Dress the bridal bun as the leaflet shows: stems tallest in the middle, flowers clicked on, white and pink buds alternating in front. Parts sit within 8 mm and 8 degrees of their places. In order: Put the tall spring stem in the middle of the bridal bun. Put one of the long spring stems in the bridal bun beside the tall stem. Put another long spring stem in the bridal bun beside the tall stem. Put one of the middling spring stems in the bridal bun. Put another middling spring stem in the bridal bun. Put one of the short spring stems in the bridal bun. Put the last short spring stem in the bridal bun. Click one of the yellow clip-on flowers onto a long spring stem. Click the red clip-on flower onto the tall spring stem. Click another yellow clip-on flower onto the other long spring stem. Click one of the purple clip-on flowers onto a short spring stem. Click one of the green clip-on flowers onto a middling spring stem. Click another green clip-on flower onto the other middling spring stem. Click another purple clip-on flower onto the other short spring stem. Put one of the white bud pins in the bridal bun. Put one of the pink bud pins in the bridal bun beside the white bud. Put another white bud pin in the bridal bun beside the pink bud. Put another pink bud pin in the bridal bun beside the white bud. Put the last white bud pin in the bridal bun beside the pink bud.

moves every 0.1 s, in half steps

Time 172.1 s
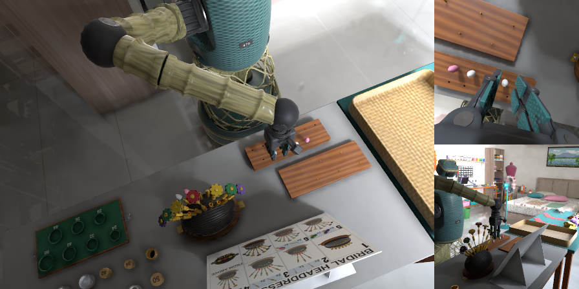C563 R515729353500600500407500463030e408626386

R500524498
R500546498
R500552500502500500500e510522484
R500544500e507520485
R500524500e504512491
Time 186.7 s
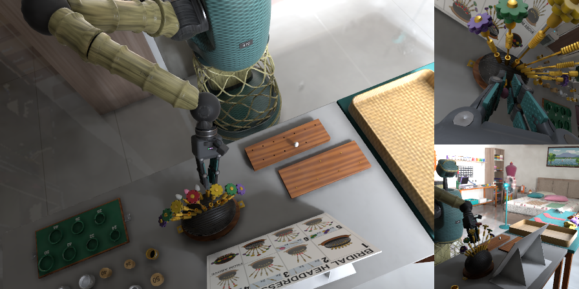C563 R460714324494574433414463466014e366620412

R499508494
R499506494
R501506494
R501506494
R501506494
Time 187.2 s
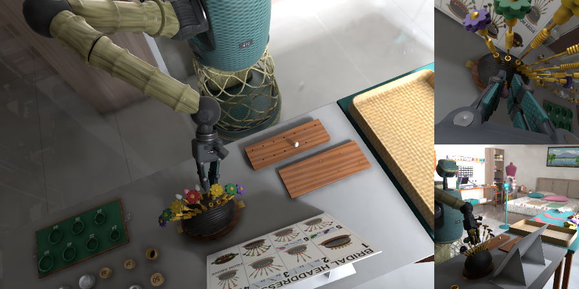C563 R460716322494574433414463466014e367621411

hold
R500502500
hold
hold
R500500500500500500510
R500500500500500500506
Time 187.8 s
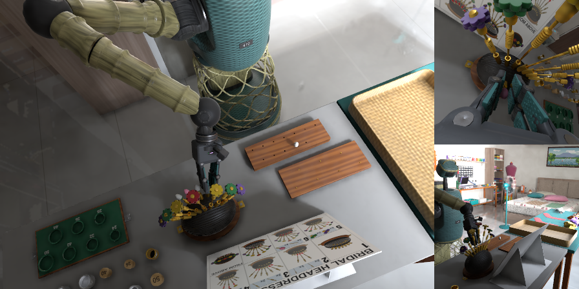C563 R460717322494574433414463466023e367621410

hold
hold
R501496504
R502482517
R506468530e491488521
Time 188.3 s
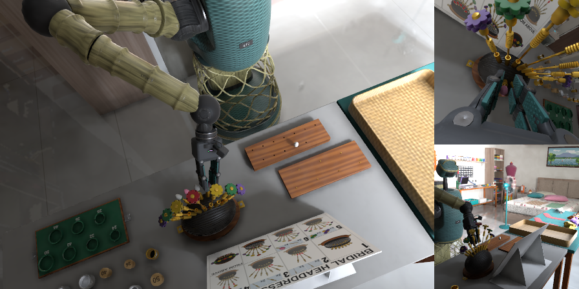C563 R460716323494574433414463466021e367620411

R519462541502502500500e502482519
R535470545508502500509
R561484547517502498500
R581494549525504497500e563472484
R592504547528504496500e572480471
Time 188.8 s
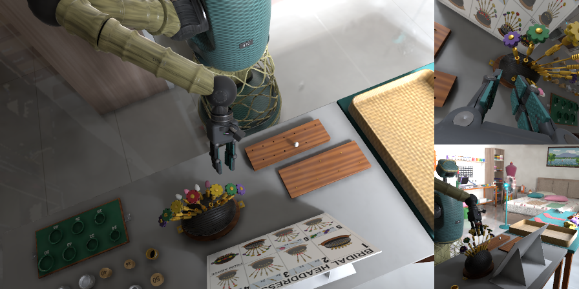C563 R475709337494583444412469464030e375614413

R595510544528504496500e575486466
R595514542528504496500e576494464
R594516540528504494500e574500463
R594520538528504494500e572506461
R594522538528504494500e573512457
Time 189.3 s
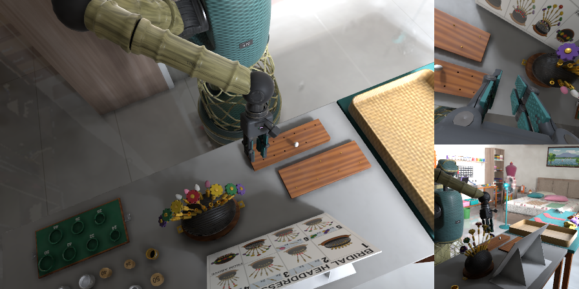C563 R500714348495594467410482461030e395612403

R596524538528504496500e574520455
R594524536528504496500e572524455
R594528536528504494500e571530457
R593532533526504494500e569534456
R587536532526504494500e567538458
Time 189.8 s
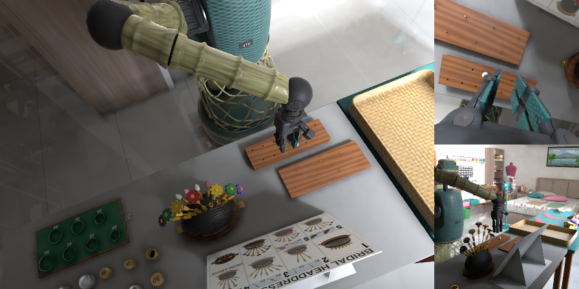C563 R525721357498600491407495462030e416618392

R578538528524502495500e562538461
R553540518515502497500e543532471
R528536511
R509520504
hold
